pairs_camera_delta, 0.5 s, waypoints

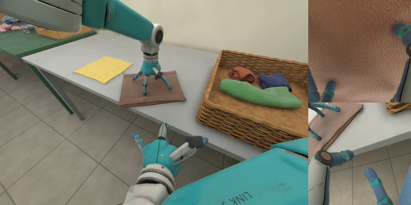R 35 92 307, 23 -28 93, 8 96 27, 27, tips 0 -21 123, 96 0 109, 0 20 123, -95 0 110. L -15 -85 531, -2 69 72, -39 66 -64, 120, tips 0 66 123, 96 0 108, 0 -67 122, -93 0 111. Base. Head 13 46. Camera 340, 0 -70 -72

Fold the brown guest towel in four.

R: position x=+0 y=+0 z=+0 grip=+1 thumb thumb_x=+0 thumb_y=+0 thumb_z=+0 index index_x=+0 index_y=+0 index_z=+1 middle middle_x=+0 middle_y=+0 middle_z=+0 ring ring_x=-2 ring_y=+0 ring_z=-2 | L: position x=+13 y=+5 z=-5 rotation rx=+0.3 ry=-9.0 rz=-9.4 grip=+1 thumb thumb_x=+0 thumb_y=+0 thumb_z=+0 index index_x=+0 index_y=+0 index_z=+0 middle middle_x=+0 middle_y=+1 middle_z=+1 ring ring_x=-3 ring_y=+0 ring_z=-3
